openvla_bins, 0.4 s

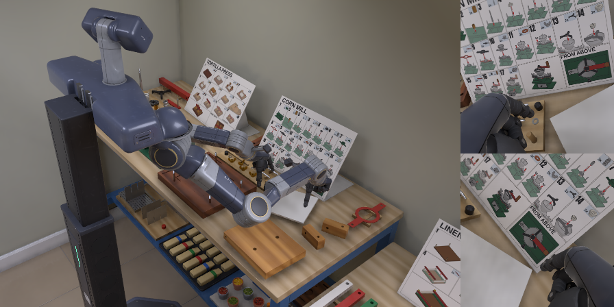R 306 158 1746, -8 82 57, 49 -47 73, 72, tips 15 -12 123, 16 105 124, 6 44 74, -10 40 66, -22 39 60. L 139 89 1809, 22 88 41, -50 46 -73, 72, tips 15 12 123, 16 -106 124, 6 -44 74, -10 -40 66, -22 -39 60. Base. Camera 1172, 1 -84 -54

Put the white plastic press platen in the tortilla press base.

128 128 128 128 128 128 190 128 128 128 128 128 128 128 128 128 128 128 128 128 128 128 128 128 128 128 128 128 190 128 128 128 128 128 128 128 128 128 128 128 128 128 128 128 140 116 131
